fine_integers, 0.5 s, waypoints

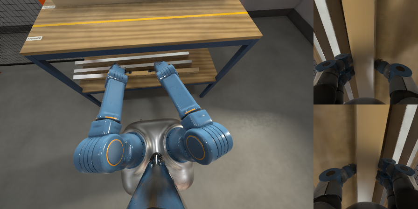R 688 -82 64, 45 -1 -90, 90 -1 45, 35, tips 0 -28 115, 15 30 116, -15 30 116. L 693 243 65, 44 -1 -90, -90 2 -44, 35, tips 0 27 115, 16 -31 116, -15 -31 116. Camera 38 -5 894, 36 -4 -93, -10 -99 0
68822,-8155,6370,19766,19467,4527,3497,0,-2786,11508,1536,2977,11643,-1507,2966,11647,69280,24267,6500,-19517,19873,-4647,3494,0,2665,11473,1574,-3088,11629,-1465,-3091,11627

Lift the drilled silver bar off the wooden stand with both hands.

63241,-17219,9323,19776,19448,4544,2014,0,-822,10480,1468,1541,11116,-1496,1629,11138,63594,15255,9508,-19557,19720,-4723,2001,0,793,10462,1533,-1675,11116,-1507,-1679,11116
